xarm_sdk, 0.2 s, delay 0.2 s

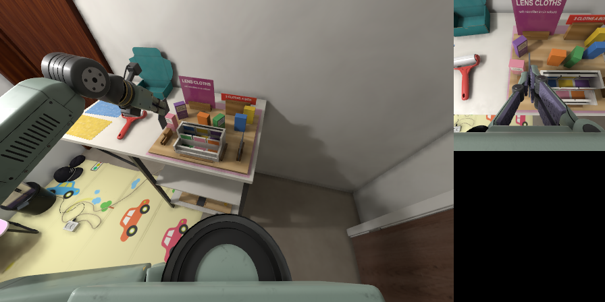R 677 229 192, 66 -17 -73, -25 -97 -1, 2. Base. Camera 232 0 501, 63 0 -78, 0 -100 0
arm.set_servo_cartesian([676.6, 229.1, 191.8, -179.5, -42.7, -15.0])
arm.set_gripper_position(15)
base.move(0.0, 0.0, 0.0)

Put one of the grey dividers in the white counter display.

arm.set_servo_cartesian([654.3, 168.6, 224.4, -180.3, -42.8, -15.1])
arm.set_gripper_position(0)
base.move(0.0, 0.1, 0.0)
